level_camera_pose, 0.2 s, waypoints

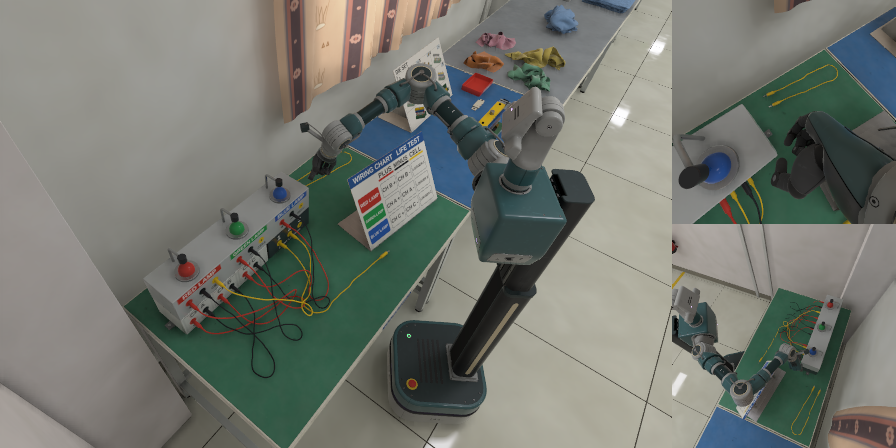R -40 1021 1079, -40 84 -37, 10 45 89, 11, tips 17 29 106, 18 65 108, 6 44 74, -10 40 66, -21 39 60. Base. Camera 1249, 4 76 65, 100 -5 0
R490755520460584463510545589011t500500500i500500500m500500500r500500500l500500500 B500500500

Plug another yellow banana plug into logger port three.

R490758529464585462495539592011l501500500
